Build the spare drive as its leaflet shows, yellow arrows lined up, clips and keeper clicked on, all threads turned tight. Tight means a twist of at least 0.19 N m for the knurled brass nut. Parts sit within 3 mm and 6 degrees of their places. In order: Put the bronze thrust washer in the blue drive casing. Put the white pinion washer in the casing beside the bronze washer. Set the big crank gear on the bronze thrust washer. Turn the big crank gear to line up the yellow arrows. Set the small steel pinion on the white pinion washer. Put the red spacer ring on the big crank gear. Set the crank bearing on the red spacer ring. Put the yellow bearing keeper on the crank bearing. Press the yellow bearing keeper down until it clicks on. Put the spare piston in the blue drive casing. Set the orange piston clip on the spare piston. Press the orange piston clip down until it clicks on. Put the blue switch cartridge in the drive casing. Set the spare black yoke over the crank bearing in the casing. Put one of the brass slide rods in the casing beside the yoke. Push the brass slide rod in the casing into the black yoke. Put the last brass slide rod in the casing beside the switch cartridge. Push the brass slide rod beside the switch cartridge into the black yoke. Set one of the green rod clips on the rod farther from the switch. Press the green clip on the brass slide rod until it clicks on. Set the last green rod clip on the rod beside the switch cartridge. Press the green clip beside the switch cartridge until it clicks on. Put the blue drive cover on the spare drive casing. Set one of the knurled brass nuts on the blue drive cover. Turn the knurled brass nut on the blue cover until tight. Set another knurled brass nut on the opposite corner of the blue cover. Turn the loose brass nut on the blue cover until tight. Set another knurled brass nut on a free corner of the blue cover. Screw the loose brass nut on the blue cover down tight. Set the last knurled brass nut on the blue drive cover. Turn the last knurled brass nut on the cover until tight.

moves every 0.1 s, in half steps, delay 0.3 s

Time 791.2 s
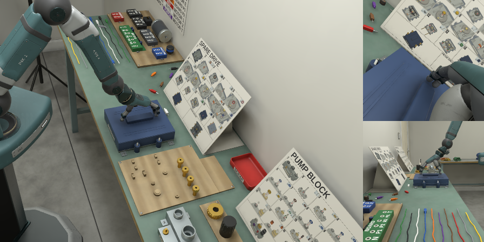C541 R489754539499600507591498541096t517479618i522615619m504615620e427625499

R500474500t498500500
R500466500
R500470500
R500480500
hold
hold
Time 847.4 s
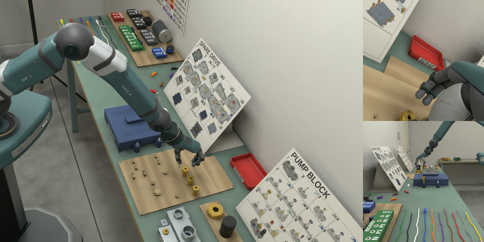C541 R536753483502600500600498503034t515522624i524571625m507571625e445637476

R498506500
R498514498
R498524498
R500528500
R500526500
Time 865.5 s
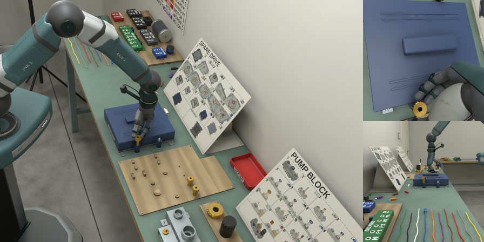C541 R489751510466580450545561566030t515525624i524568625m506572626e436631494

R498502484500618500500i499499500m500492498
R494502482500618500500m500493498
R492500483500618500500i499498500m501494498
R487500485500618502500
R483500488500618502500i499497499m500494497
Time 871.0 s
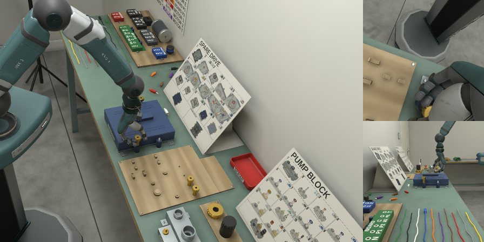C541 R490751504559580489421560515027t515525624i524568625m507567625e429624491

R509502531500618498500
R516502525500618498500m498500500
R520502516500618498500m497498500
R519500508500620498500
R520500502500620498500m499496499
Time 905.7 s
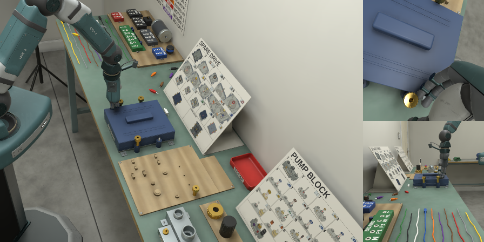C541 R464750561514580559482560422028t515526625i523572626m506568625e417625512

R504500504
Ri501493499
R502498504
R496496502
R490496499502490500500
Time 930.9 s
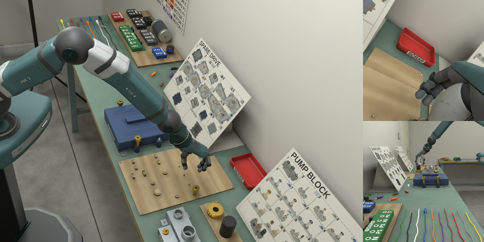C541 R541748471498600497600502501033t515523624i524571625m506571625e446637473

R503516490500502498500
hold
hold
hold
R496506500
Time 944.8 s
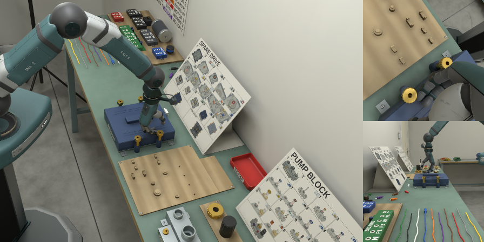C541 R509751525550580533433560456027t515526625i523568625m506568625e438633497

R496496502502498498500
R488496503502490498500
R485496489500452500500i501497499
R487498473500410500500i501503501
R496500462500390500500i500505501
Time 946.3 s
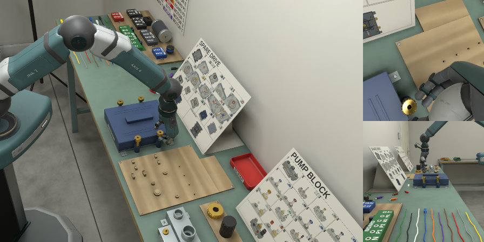C541 R511750516453580538562560450027t515526625i524569625m506568625e445638490

R497500526502384498500
R490500525500386500500
R486500523500386500500
R480500520500386500500
R473500513500386500500
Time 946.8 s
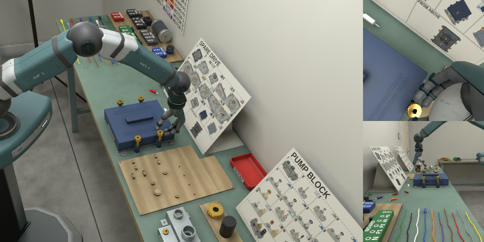C541 R512750520446580473571560536027t515526625i524569625m506568625e449646497

R470498503500386500500
R469500495500384500500
R472500485500384500500
R476500476500386500500
R483498470500386502500
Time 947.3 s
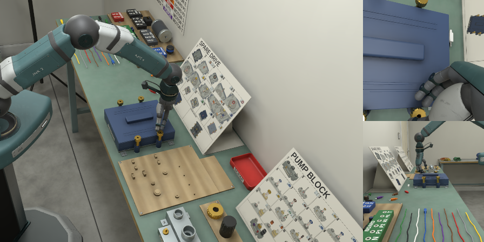C541 R508750522490580441514560579027t515526625i524569625m506568625e445643501

R493498465498384502500
R504500463500384500500
R515500466500386500500
R525500471500386500500
R530500481500392500500
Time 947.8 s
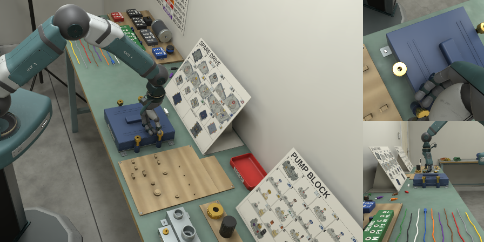C541 R506750516546580461439560551027t515526625i524569625m506568625e439635498

R524504498500430500500
R513506513500478500500
R496504517500540500500
R486500517500588500500
R482502524500612500500
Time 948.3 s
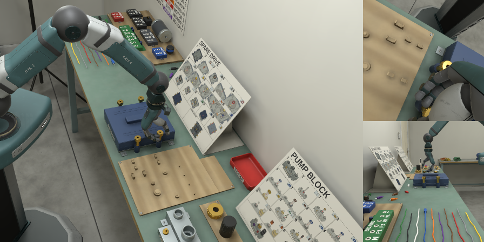C541 R512751513560580507421560490027t515526625i524569625m506568625e439634494

R485500530500618500500
R495500533500618498500m498501501
R507502531500618498500m498501501
R517502527500618498500
R518502516500618498500m498498500
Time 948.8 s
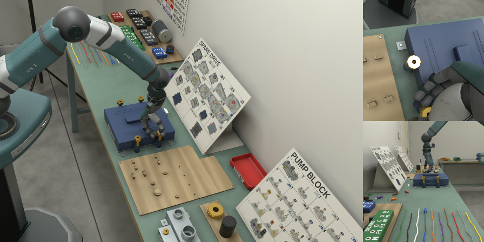C541 R507750515545580461438560551027t515526625i524569625m508569625e440636497

R519500508500618498500
R518502502500618498500m499496499
R518502494500618498500
R515500490500620498500m500495499
R511500485500620500500m500494499
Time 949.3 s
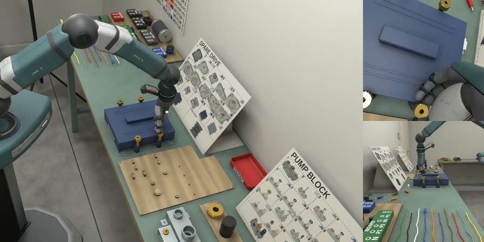C541 R509751520484580442520561577029t515526625i524569625m505572626e446644500

R505502485500618500500
R502502484500618500500m501493498
R498500484500618500500i500498500
R494500484500618500500m501494498
R492500485500618500500m500494498
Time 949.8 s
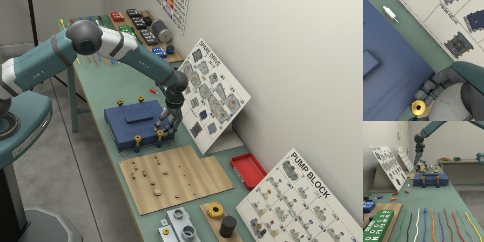C541 R511751519444580479575560528029t515526625i524569625m505570626e448645496

R487500485500618500500i499497500
R483500488500618500500i498497500
R477500492500618502500
R474498499500616502500i498496500
R475500506500618502500i498495500m500501500
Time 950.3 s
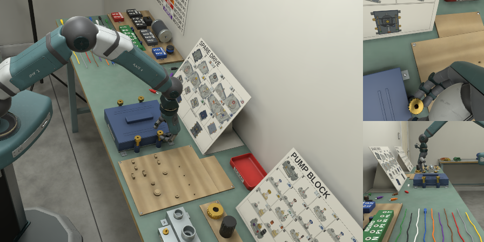C541 R510751518454580538562560450028t515526625i525570626m507568626e445640492

R477502516500618502500i499493499m500504501
R482502524500618502500
R491500529500616500500i499492498
R503502532500616500500
R511500529500610500500i499492498
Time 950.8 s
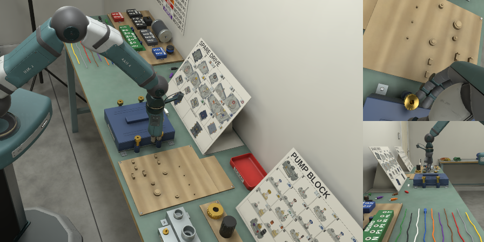C541 R507751519510580560487560421028t515526625i523571626m506567625e439633492

R512500519500572500500
Ri501492499
Ri501493499
hold
R504498500
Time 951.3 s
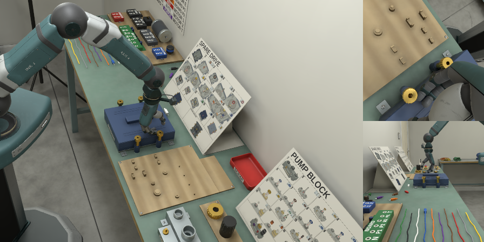C541 R509751524550580533433560456027t515526625i522568625m506568625e438633497

R496496502
R488496503500490498500
R485496489500452500500i500495499
R485498473500412500500i500501500
R494500462500390500500i500505501
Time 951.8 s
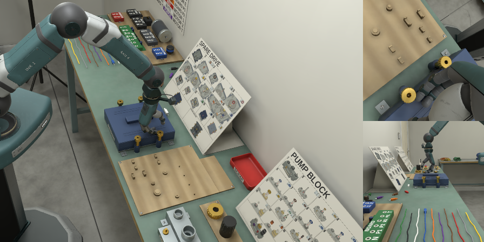C541 R508751525550580533433560456025t515526625i524565625m506568625e437633498

R506500463500384500500i500505501
R517500468500384500500
R526500475500384500500i500502500
R531500485500386500500
R532500495500384500500
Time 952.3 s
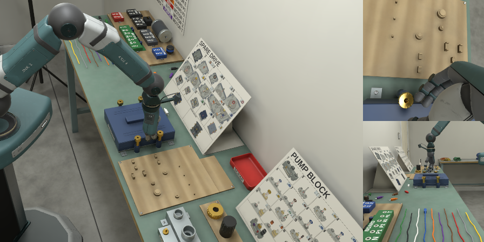C541 R506750518502580560497560420026t515526625i524567625m506568625e438632491

R531500505500384500500
R527500513500384500500
R522500520500386500500
R514500525502386498500
R505500528502386498500
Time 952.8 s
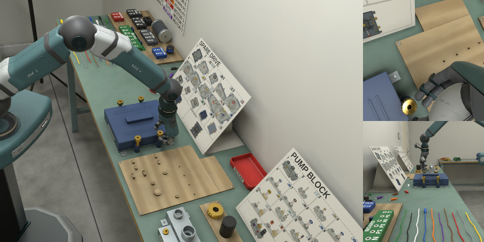C541 R511750516453580538562561450027t515526625i524568625m506568625e445638490

R497498526500384500500
R490500525500384500500
R486500523500386500500
R478500518500386500500
R473500513500386500500
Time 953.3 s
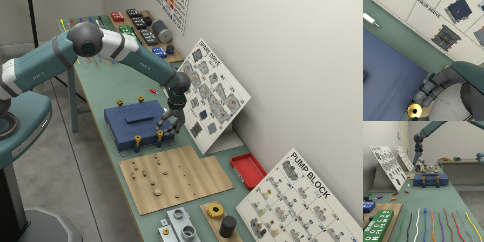C541 R512750520443580479574560528027t515526625i524568625m506568625e449646495

R472498503500384500500
R469498495500384500500
R472500485500386500500
R476500478500386500500
R483500471500386500500
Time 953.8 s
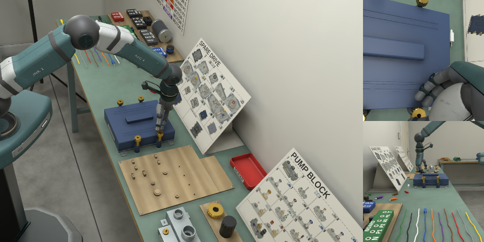C541 R508750522490580441513560579027t515526625i524568625m506568625e445643501

R493500465500384502500
R504500463498384502500
R515500464500386500500
R525498471500386500500
R530500481500392500500
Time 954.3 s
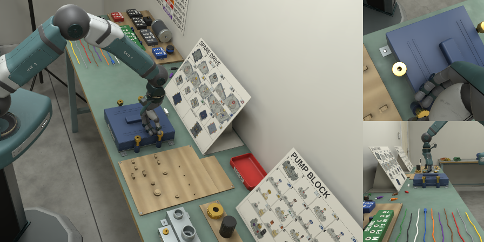C541 R506751516546580461439560551027t515526625i524568625m506568625e439635499

R524502498500430500500
R513506513500478500500
R496504517500540500500
R484502518500588500500
R482502524500612500500m499501501
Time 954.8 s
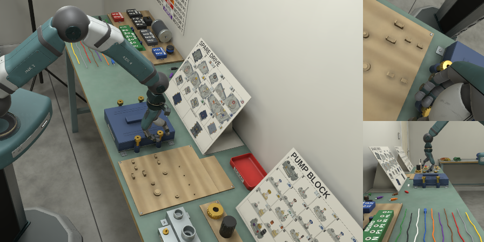C541 R512751513560580507421560490027t515526625i524568625m506568625e439634494

R487500529500616498500
R497500532500618498500m498503502
R507502533500618498500
R517504529500618498500
R522504518500618498500m498499500
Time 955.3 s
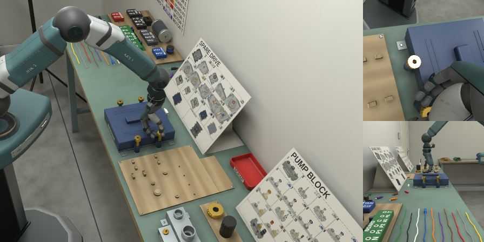C541 R508751515546580461438560551027t515526625i524568625m508568625e440636497

R517500508500618498500
R518500500500618498500m499497499
R518502494500618498500m499496499
R517502490500618498500m499494499
R511500487500620498500m500494499
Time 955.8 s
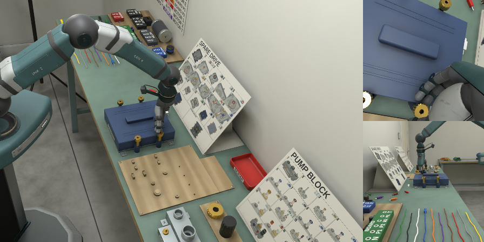C541 R509751520484580442520561577029t515526625i524568625m506573626e446644500

R505500485500618500500m500493499
R500500484500618500500i500499500m500493498
R498502484500618500500m500493498
R496502484500618500500m501493498
R492500485500618500500i499497500
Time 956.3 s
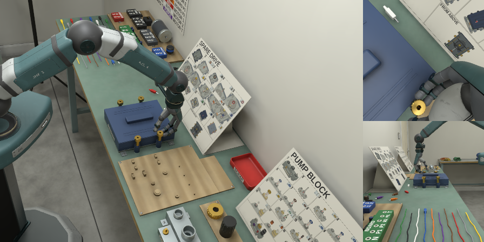C541 R511751519442580485577560520029t515526625i524570626m505570626e448644495

R487500485500618502500
R481498488500618502500m500495498
R477500492500618502500i499496499
R474500499500618502500i499495499
R475500506500616502500m500499500
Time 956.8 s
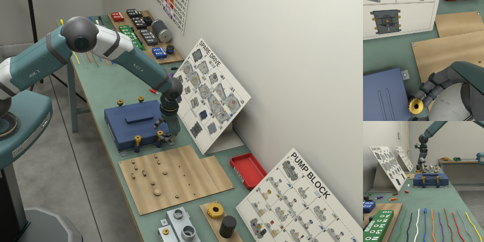C541 R510751518454580538562560450028t515526625i524571626m507568626e445640492

R477502516500616502500i498493499m500504501
R482502524500618502500i498493498
R491500529500618500500i498492498
R501500532500616500500i499492498
R509500529500608500500i500492499
